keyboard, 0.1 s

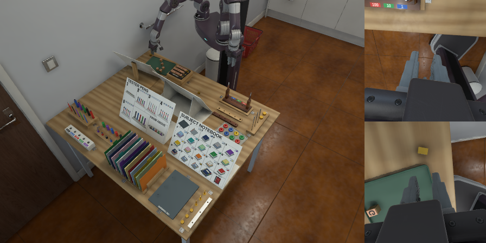R -287 1348 1901, -18 94 28, 60 -12 79, 24. L 306 1151 1466, 1 100 0, -70 1 72, 23. Base. Camera 1420, -2 77 64, 100 3 0

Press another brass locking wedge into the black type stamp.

R> a7 f5 w7 e4 j1
